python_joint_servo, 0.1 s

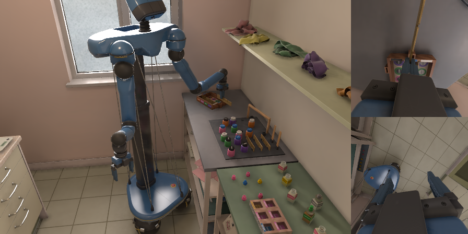R joints 45 1 116 0 -113 -45, 336 -471 982, 5 -5 -100, 0 -100 5, 94. L joints 83 25 80 2 -105 -104, 146 714 967, 4 -1 -100, -36 -93 -1, 3. Torso joints 790. Base. Camera 1295 -1013 1947, -61 61 -50, 71 70 -2
right.servo_j([0.786, 0.025, 2.020, 0.003, -1.975, -0.785])
right.gripper.move(0.094)
left.servo_j([1.457, 0.437, 1.403, 0.042, -1.841, -1.811])
left.gripper.move(0.003)
torso.move(0.790)
base.move(0.000, 0.000, 0.000)

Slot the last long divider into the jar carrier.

left.servo_j([1.555, 0.484, 1.326, 0.041, -1.822, -1.858])
left.gripper.move(0.000)
